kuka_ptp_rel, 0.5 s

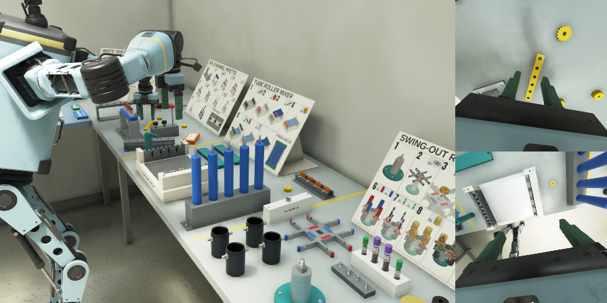R joints 133 72 -101 117 -78 98 -135, 395 -366 1093, 0 0 -100, 0 -100 0, 110. L joints 85 50 -81 80 77 -79 -92, 530 362 839, -1 0 -100, 85 -53 -1, 42. Torso joints 468. Base. Camera -63 -1651 1508, 42 82 -38, 89 -45 0

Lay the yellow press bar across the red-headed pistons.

L: PTP_REL {A1 -2.37, A2 -2.66, A3 -0.60, A4 -1.32, A5 -1.87, A6 2.34, A7 1.76}
